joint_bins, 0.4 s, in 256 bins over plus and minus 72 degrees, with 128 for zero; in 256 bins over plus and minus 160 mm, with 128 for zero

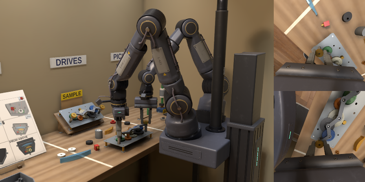R joints -63 47 -14 108 -3 42 113, 294 100 85, 0 0 -100, 85 53 0, 27. L joints 34 8 16 132 -35 39 -124, 295 308 86, 0 0 -100, 72 -69 0, 26. Torso joints 516. Camera -516 1254 524, 59 -78 -20, -80 -60 0

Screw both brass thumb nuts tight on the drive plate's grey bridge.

128 128 128 128 128 128 128 88 128 128 128 128 128 128 128 89 128
